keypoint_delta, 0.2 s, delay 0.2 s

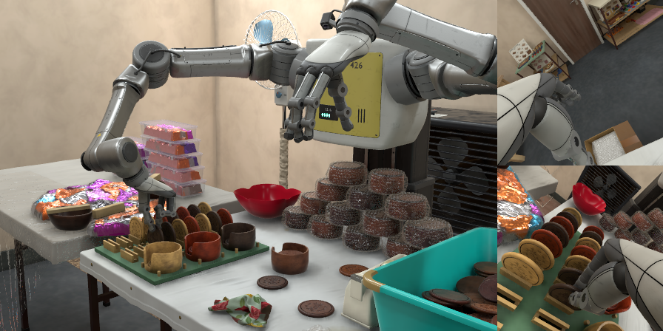R -238 477 1483, 0 100 0, 76 0 65, 0, tips 16 37 135, 18 57 136, 7 47 80, -11 44 71. L 109 135 908, 0 100 0, 70 0 71, 104, tips 9 10 133, 25 -112 135, 6 -113 135, -11 -113 131. Base. Camera 560, 0 21 98, 100 0 0

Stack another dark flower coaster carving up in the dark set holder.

R500474500t501517494i502489494m500500494r500500495 L500500500 B500500500
